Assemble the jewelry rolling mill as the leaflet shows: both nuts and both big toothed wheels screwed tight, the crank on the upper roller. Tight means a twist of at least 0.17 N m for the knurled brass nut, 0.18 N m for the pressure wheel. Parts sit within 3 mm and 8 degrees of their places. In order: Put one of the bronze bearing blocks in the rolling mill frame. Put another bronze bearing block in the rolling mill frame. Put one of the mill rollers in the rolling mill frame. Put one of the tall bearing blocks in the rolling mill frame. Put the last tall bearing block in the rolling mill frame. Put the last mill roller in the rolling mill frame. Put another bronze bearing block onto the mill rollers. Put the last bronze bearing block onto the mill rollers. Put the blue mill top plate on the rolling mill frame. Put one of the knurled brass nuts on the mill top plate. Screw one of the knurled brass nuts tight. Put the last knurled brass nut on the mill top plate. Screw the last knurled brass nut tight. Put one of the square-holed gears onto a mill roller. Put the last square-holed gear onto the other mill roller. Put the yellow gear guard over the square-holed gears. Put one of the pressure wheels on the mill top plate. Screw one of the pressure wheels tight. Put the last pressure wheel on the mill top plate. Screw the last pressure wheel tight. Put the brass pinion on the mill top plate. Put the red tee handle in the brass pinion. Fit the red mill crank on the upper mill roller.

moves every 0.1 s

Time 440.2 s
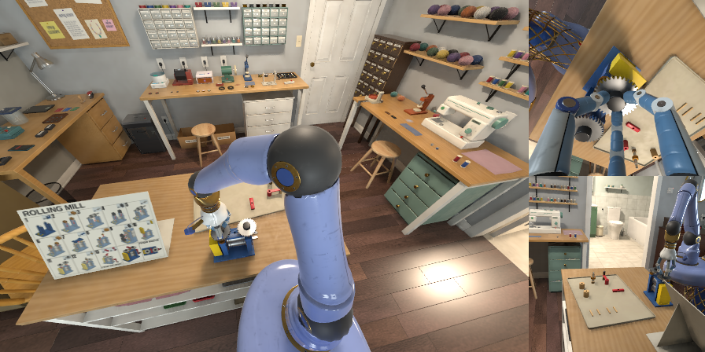C545 R461651327501600500475500597024t500479646i517510646m483510646e515538293

R501499500500556500500
R501500500500556500500
R501500500500556500500
R501499500500556500500
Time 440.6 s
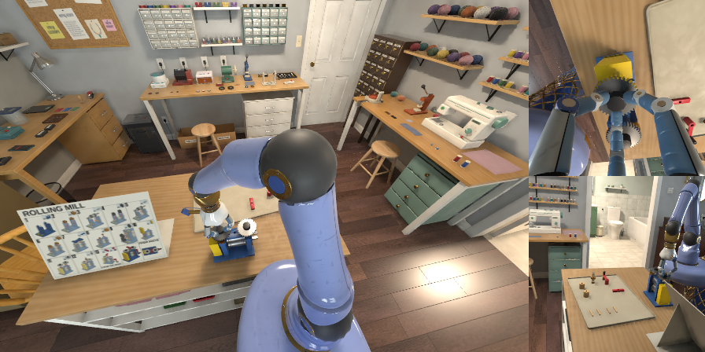C545 R461651327501600500547500588024t500479646i517510646m483510646e513538290

R501499500500555500500
R501500500500556500500
R500500500500553500500
R500499500500533500500
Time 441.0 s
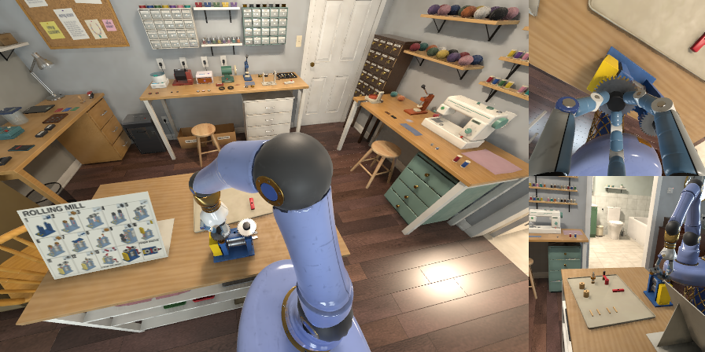C545 R461651327500600500598500520024t500479646i516510646m482510646e511538287

R500499500500511499500
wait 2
Rt500508497i491495496m508493496
Rt500503499i497498499m503498499
Rt500499500i501500500m499500500
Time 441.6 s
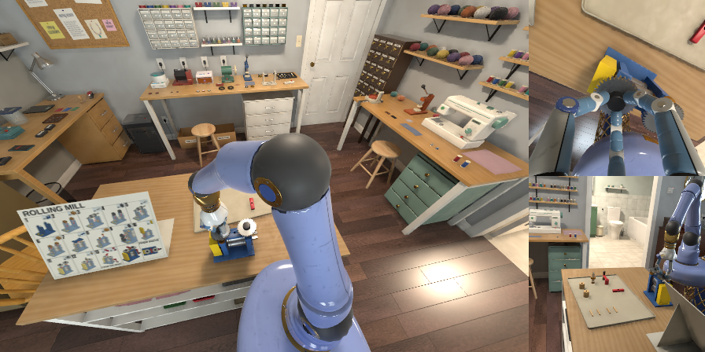C545 R461651327501600500599499516025t500479647i517510647m481510647e510538287

Rt500499500i501501500m499500500
Rt500498500i502501500m499501500
Rt500498500m498501500
Rt500495500i505502500m496502500
Rt500497500
Rt500498500i504502500m498502500
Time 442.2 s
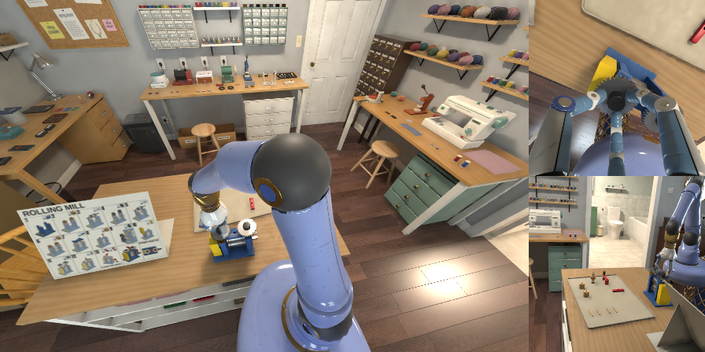C545 R461651327501600500599499516035t500474647i521512647m478512647e510538287

hold
R500500500500497500500
R500500500500477500500
R500500500500456500500
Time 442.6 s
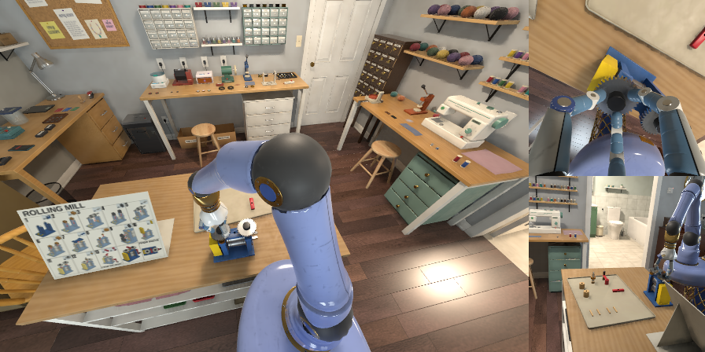C545 R461651327501600500595499530037t500473647i523513647m477513647e511538288

R501500500500446500500
R501500500500444500500
R500499500500444500500
R500499500500444500500
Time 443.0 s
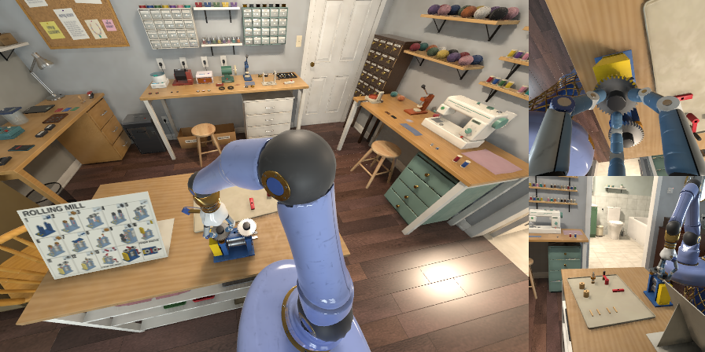C545 R461651327501600501543499590037t500473647i523513647m477513647e513538289

R500500500499444500500
R500500500499444500500e507502510
R500500500500444500500
R500500500500444500500
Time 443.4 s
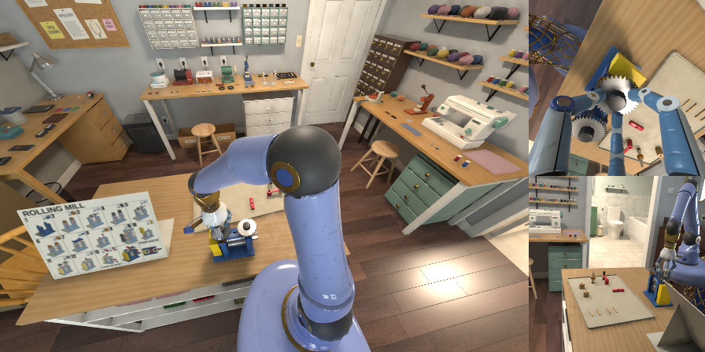C545 R461651327501600500461500592037t500473647i523513647m477513647e515538293

R500500500500444500500
R500500501500444500500
R501500500500444500500
R500500500500444500500
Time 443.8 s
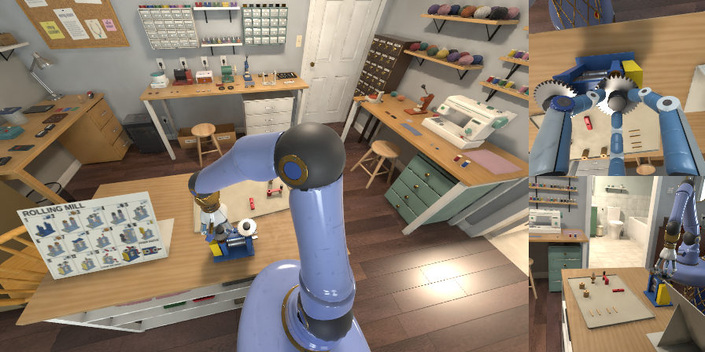C545 R461651327501600501405500532037t500473647i523513647m477513647e518539296

R500500500500444499500
R500500500500444499500
R500500500500444500500e510505514
R500499500500445500500
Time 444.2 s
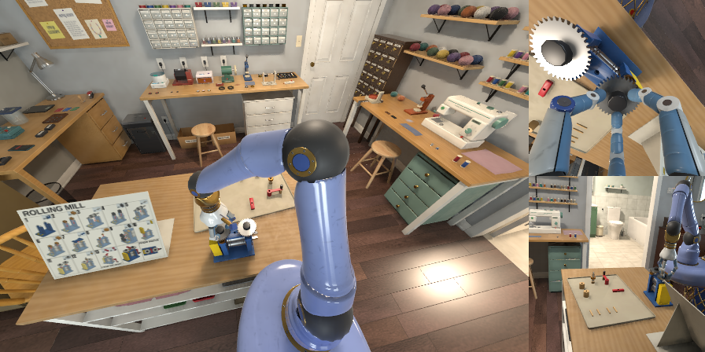C545 R461651327501600501413501450037t500473647i523513647m477513647e521541301

R500500500500445500500
R500500500500444500500
R500500500500444500500
R501500500500444499500
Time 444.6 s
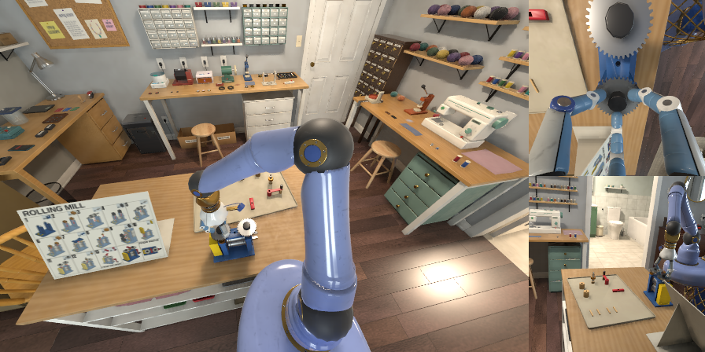C545 R461651327501600501469501405037t500473647i523513647m477513647e526543307

R500500500500444499500
R500500500500444500500
R500500500499444500500
R501500500500445500500
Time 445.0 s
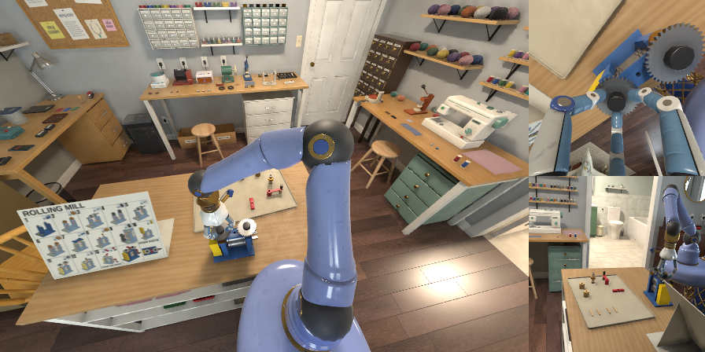C545 R461651327501600500560500420037t500473647i523513647m477513647e530548315

R500500500500445500500
R500500499500448500500
R500500500500468500500
hold
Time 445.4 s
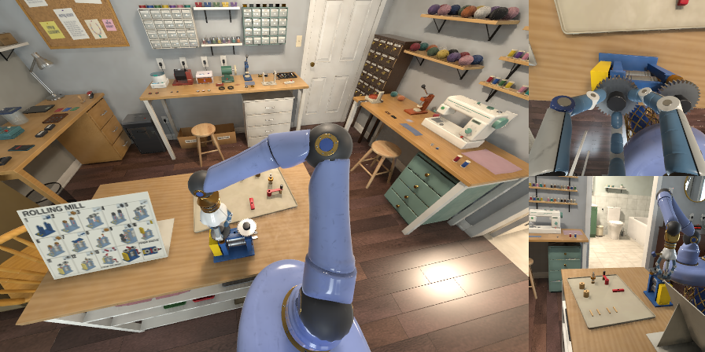C545 R461651327501600501597499474037t500473647i523513647m477513647e534554322

R500500500500499500500
hold
Rt500503500i497498500m504498500
Rt500505500i496497500m505497500
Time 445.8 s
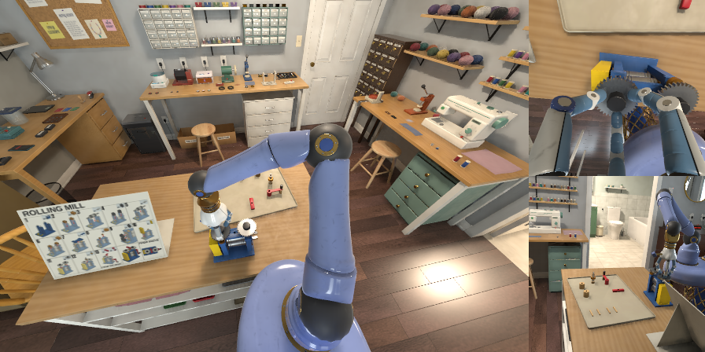C545 R461651327501600501597499478036t500474647i523513647m477513647e534554322

Rt500505500i496497500m505497500
Rt500505500i495497500m506497500
Rt500505500i495497500m501499499
Rt500501500i495498500
Rt500503498i496498498m506496497
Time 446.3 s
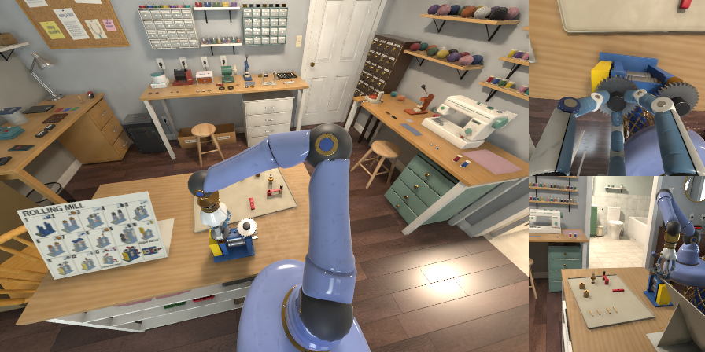C545 R461651327501600501597499477026t500479647i517510648m481511647e534554322

Rt500507497i493496496m511493496
R500500500500504500500t500509496i492495495m513493495
R500500500500523500500t500508497
R500500500500544500500i491496496m510493495
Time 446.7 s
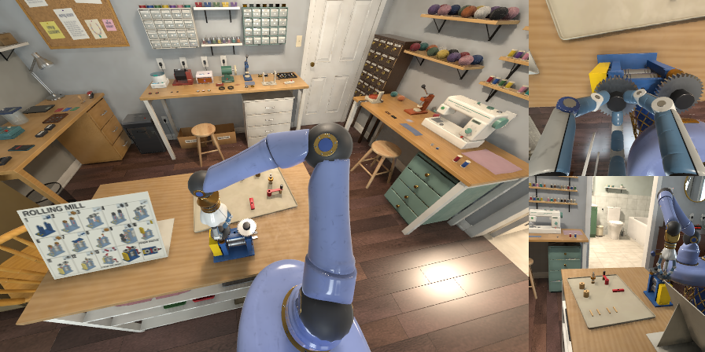C545 R461651327501600501590499456024t500479647i518509646m483511647e533553321

R500500500500554500500t500509496i490495495m511492494
R501500501500556500500t500510496i488495494m512491494
R501500501500556500500i487494494e490487482
R500499500500557500500t500510496m513490493
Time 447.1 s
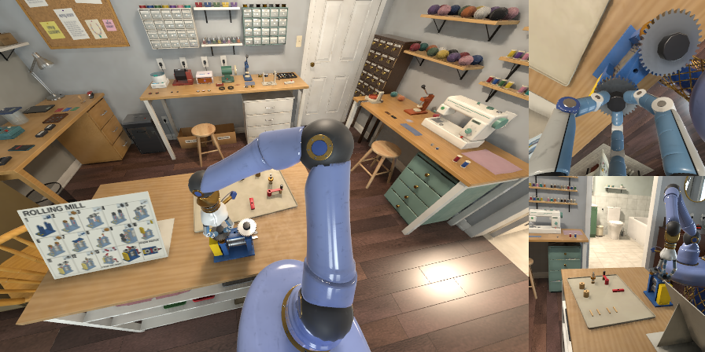C545 R461651327501600500526500404024t500480646i517509646m483511647e529547313

R500499500500556500500
R500500501500556500500
R501500501500556500500
R500499500500555500500
